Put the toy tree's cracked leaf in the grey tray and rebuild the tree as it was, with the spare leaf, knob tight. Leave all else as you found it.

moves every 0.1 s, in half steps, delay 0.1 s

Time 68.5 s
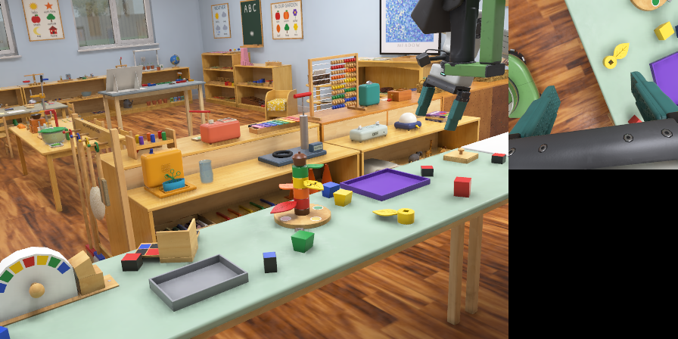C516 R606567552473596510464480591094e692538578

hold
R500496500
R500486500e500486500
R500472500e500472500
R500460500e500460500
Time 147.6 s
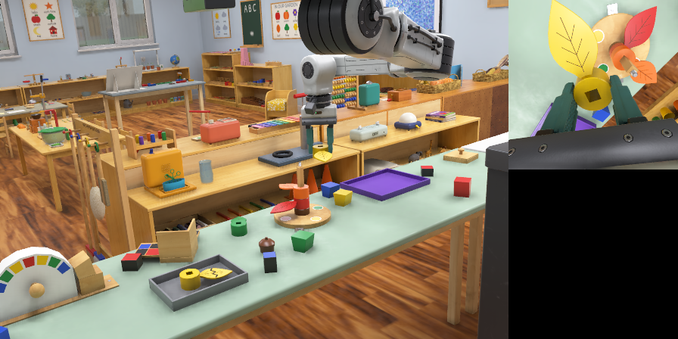C516 R540591593500600500401500517044e594525531

R466486510500462500500e480494518
R466488510500460500500e477498518
R464492509500460500500
R464500509500462500500
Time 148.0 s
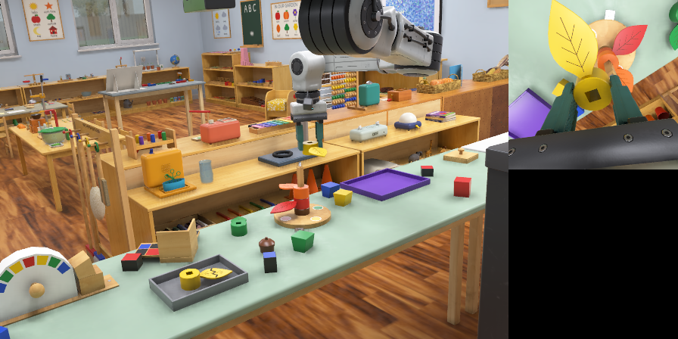C516 R533589595500600500401500489044e589523535

R470512508500466500500
R478526507502476501500
R489532502502486501500
R497522500
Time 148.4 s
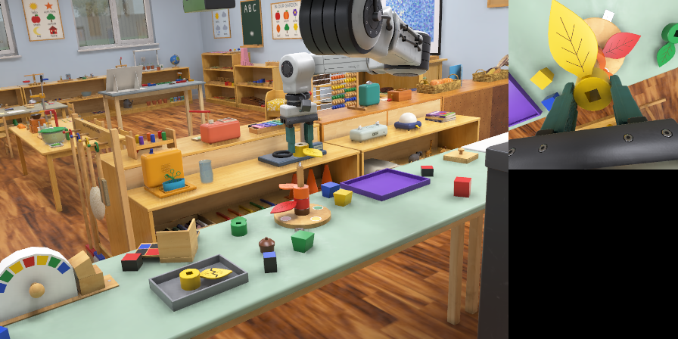C516 R527591597500600500406500465044e584523539

R500508500
hold
hold
R497508500500498500500
R499516502
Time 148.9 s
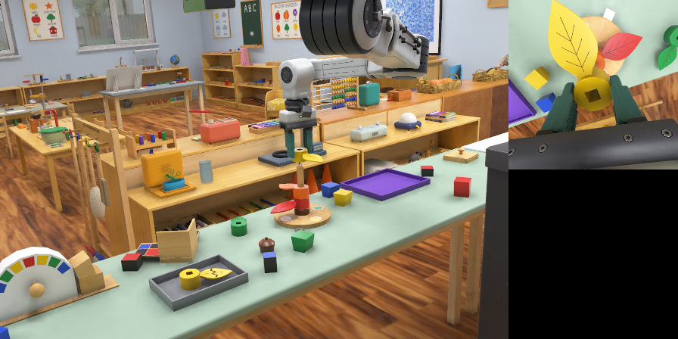C516 R526594597500600500407500463044e584525538

R499524502498498499500
R500524500
R500524500
R501526498
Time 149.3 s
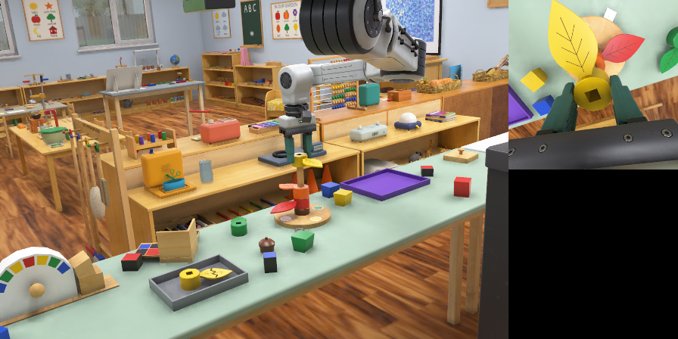C516 R526599597500600500408500462044e582527539

R501536498
R501546498
R501550498500500500500
R501546498
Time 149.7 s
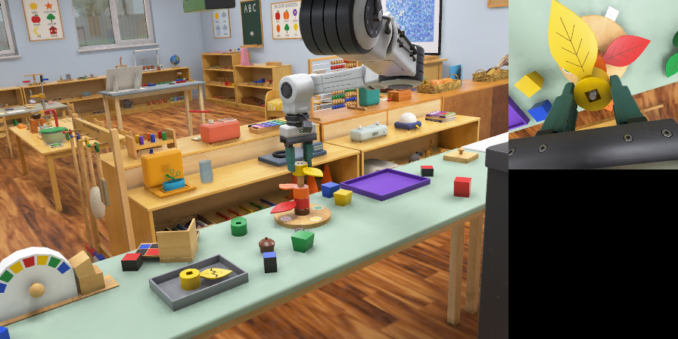C516 R526606597500600500408500462044e581530538

R501536498
R501524498
R501512498
hold
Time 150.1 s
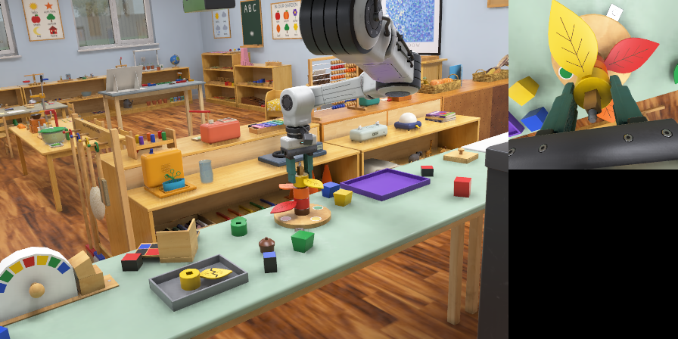C516 R526614597500600500408500462044e579534538

hold
R501500498500500500516
hold
hold
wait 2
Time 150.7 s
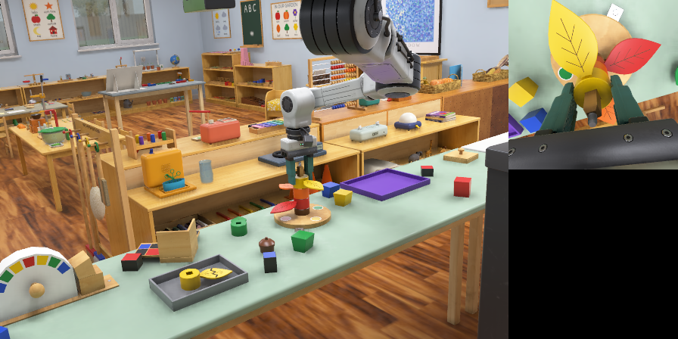C516 R526614597500600500408500462050e579534538

hold
hold
hold
R500472500
R500444500e513476502
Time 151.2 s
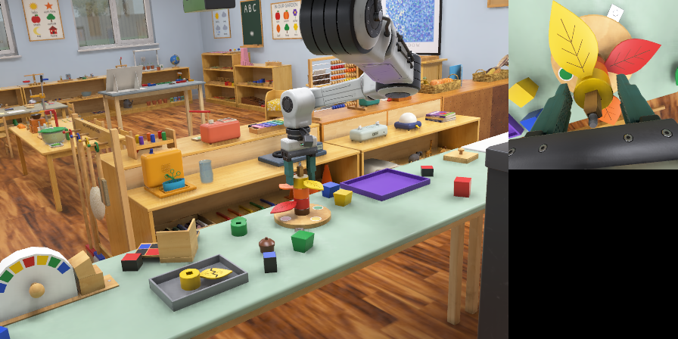C516 R526614597500600500408500462060e579534538

R500414500e517464504
R497402498497504500500e515456506
R490416493494516498500
R484448489492528497500
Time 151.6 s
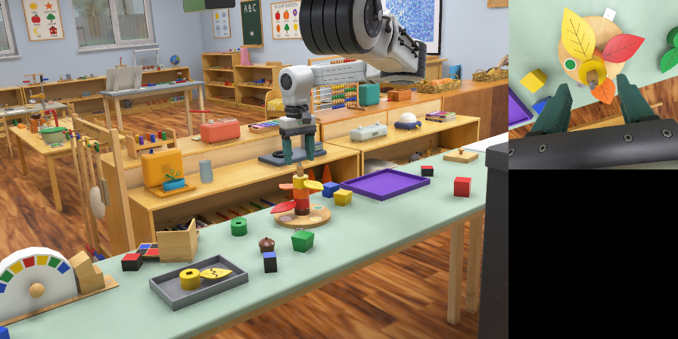C516 R526596597500600499407500464060e582527538

R477478484490536498500
R478496482488540499500
R478508482488540499500
R477512484488538499500
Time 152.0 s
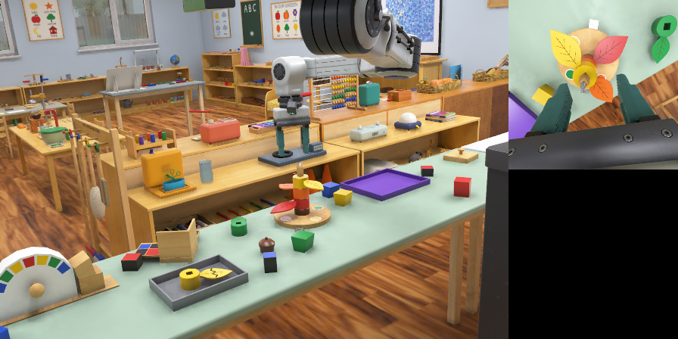C516 R521592594500600492401500489060e580524541

R474514484488538499500
R477512484487538501500
R475512483489538502500
R474512484490538503500
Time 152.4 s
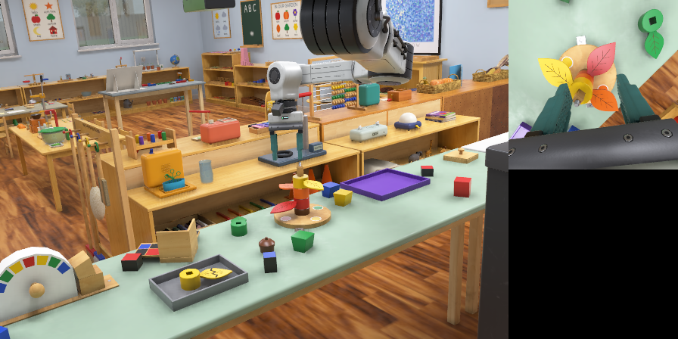C516 R517595591497599483401500517060e576528542

R474512484490538503500
R477514484489540505500
R474514484489540505500e495532489
R474512484489538505500
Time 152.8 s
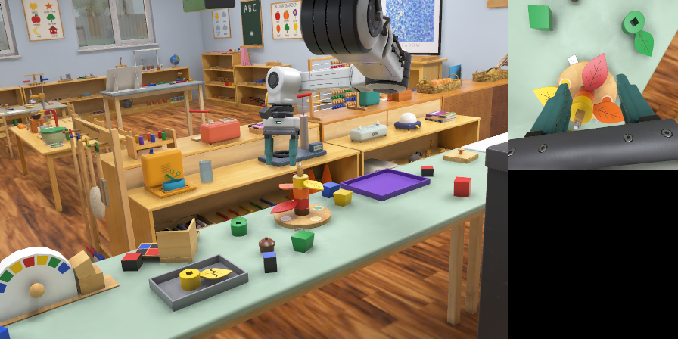C516 R511598587489597478410500544060e574532541

R473512486490538508500
R475512487491538509500
R475512487491538509500
R473512486491538509500
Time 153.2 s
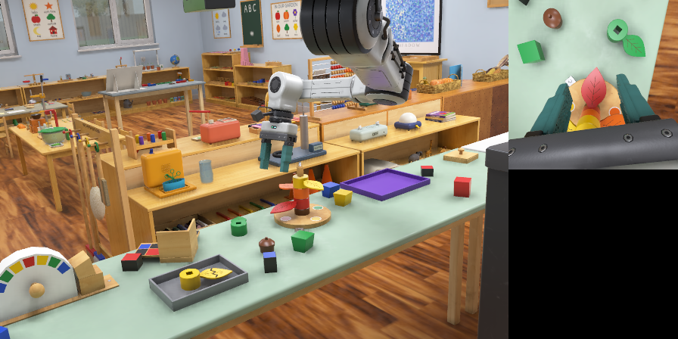C516 R506601585478595476425500567060e574538539

R473512486491538509500
R473512486494538508500
R474512489496538509500
R474510489495538511500
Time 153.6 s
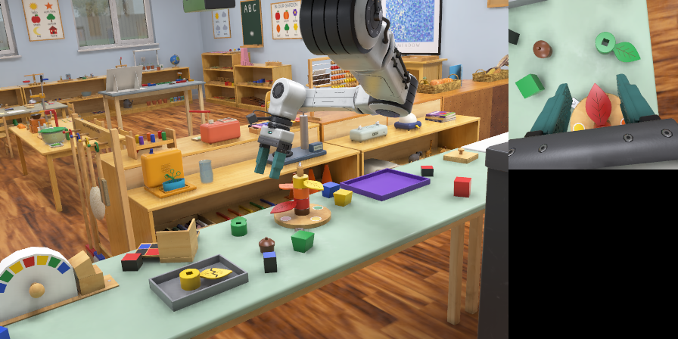C516 R500603582466592479446500584060e576544535

R474510489495540511500
R474512489495540511500
R475512490498538510500
R475512490499538512500e506544460
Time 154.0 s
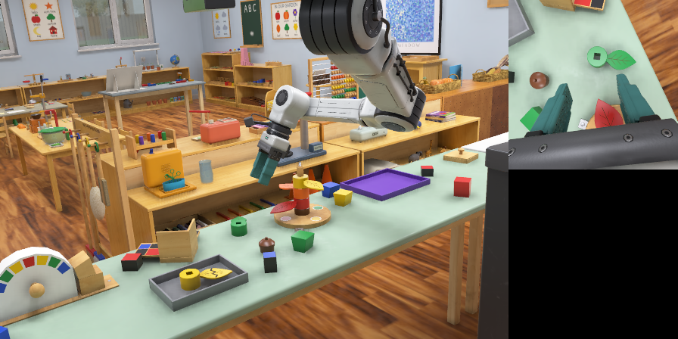C516 R495606580454588486472501596060e578551528

R474512492499538512500
R474512492499538512500
R474510492499538512500
R475510490501538513500
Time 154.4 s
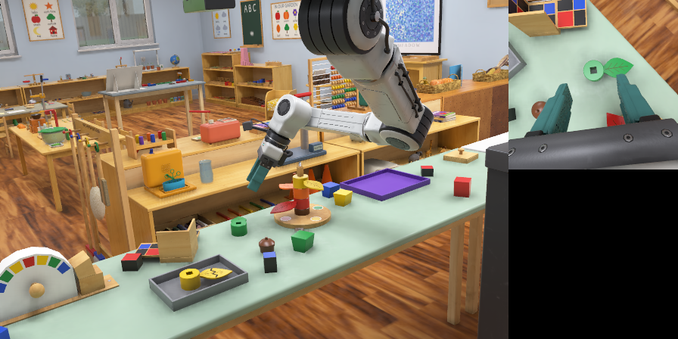C516 R489608578446584500500500600060e579560520

R477512491502538511500
R479512492502538511500
R477512494502538511500
R479512492504538512500e483546444
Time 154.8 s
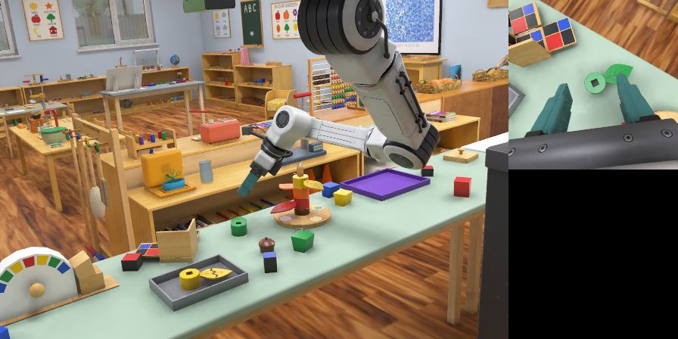C516 R484611576441579517527500596060e579568511

R480514493505538511500e476548440
R482516495506538509500
R487518498506540509500
R491522499506540509500
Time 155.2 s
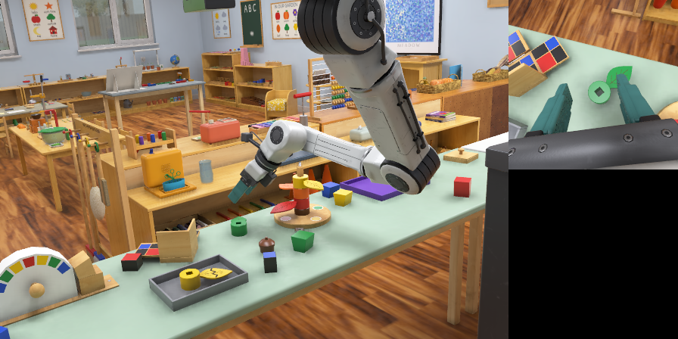C516 R480614575442574536553500585060e575577499

R496526502507538507500
R499526504507534507500
R502522504505526506500
R503514502505518503500
